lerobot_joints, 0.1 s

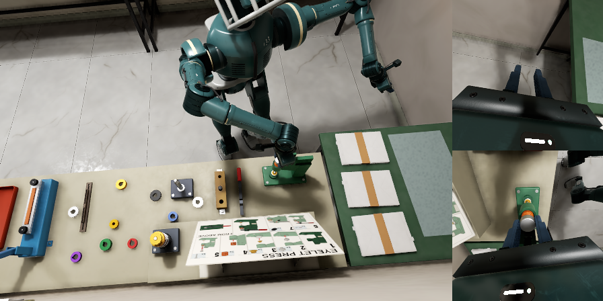R joints 120 15 -124 78 -55 74 -32, 524 -82 208, 1 0 -100, -99 15 -1, 30. L joints -1 95 -25 106 -145 68 -75, 392 624 83, 28 67 -68, 92 -39 0, 28. Torso joints 366. Base. Camera 786 -382 1159, -38 13 -92, 42 91 -5
{"right_j1.pos": 120.3, "right_j2.pos": 14.9, "right_j3.pos": -124.1, "right_j4.pos": 77.8, "right_j5.pos": -54.8, "right_j6.pos": 74.2, "right_j7.pos": -32.2, "right_grip.pos": 27, "left_j1.pos": -0.6, "left_j2.pos": 94.5, "left_j3.pos": -25.1, "left_j4.pos": 106.2, "left_j5.pos": -144.5, "left_j6.pos": 67.8, "left_j7.pos": -74.7, "left_grip.pos": 25, "t1.pos": 366.2, "forward.pos": 0.0, "left.pos": 0.0, "turn_left.pos": 0.0}

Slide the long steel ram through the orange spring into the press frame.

{"right_j1.pos": 120.3, "right_j2.pos": 14.9, "right_j3.pos": -124.1, "right_j4.pos": 77.7, "right_j5.pos": -54.8, "right_j6.pos": 74.2, "right_j7.pos": -32.2, "right_grip.pos": 37, "left_j1.pos": -0.5, "left_j2.pos": 94.5, "left_j3.pos": -25.1, "left_j4.pos": 106.2, "left_j5.pos": -144.5, "left_j6.pos": 67.8, "left_j7.pos": -74.7, "left_grip.pos": 25, "t1.pos": 366.1, "forward.pos": 0.0, "left.pos": 0.0, "turn_left.pos": 0.0}
